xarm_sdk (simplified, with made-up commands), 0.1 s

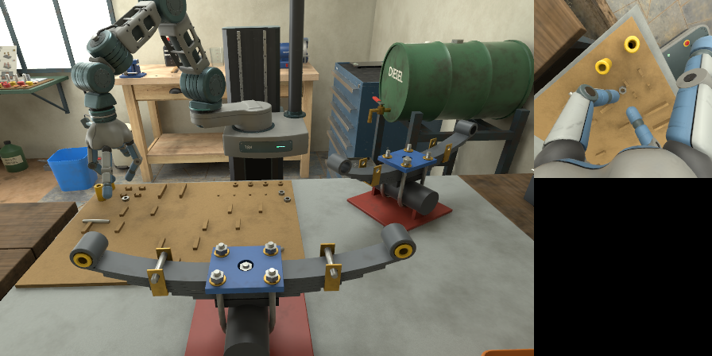R 419 -356 85, 0 1 -100, -16 99 1, 24, tips 0 -21 157, 124 0 138, 0 21 157, -124 0 138. Base. Camera 1216 36 487, -89 1 -46, 2 100 -2
arm.set_servo_cartesian([418.8, -356.5, 84.6, 179.5, -0.2, -170.6])
arm.set_gripper_position(125)
arm.move_thumb(0.0, -21.5, 157.1)
arm.move_index(124.0, 0.0, 138.2)
arm.move_middle(0.0, 21.2, 157.4)
arm.move_ring(-124.1, 0.0, 138.0)
base.move(0.0, 0.0, 0.0)

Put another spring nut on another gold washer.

arm.set_servo_cartesian([419.1, -355.4, 67.4, 180.0, 0.0, -170.7])
arm.set_gripper_position(124)
arm.move_thumb(0.0, -21.7, 157.2)
arm.move_index(124.2, 0.0, 137.8)
arm.move_middle(0.0, 20.9, 157.6)
arm.move_ring(-124.0, 0.0, 138.1)
